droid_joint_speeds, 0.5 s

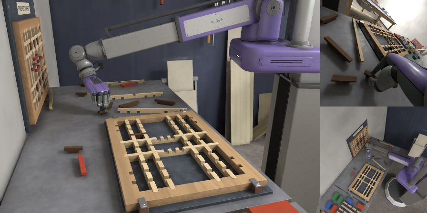R joints -10 76 268 28 -101 -131, 672 185 822, 0 0 -100, -77 64 0, 0, tips 15 39 121, 16 61 122, 6 34 82, -8 30 72, -16 31 63. Torso joints 700. Base. Camera 399 1187 1202, 5 -94 -34, -100 -5 0

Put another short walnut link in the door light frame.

[-0.15, 0.08, -0.081, 0.14, 0.12, 0.35, 1.00, 0.000, 0.000, 0.000, 0.000, 0.000, 0.000, 0.002, -0.002, -0.010, 0.001, -0.002, -0.013, -0.001, 0.000, -0.006, 0.000, 0.000, 0.000, 0.000]
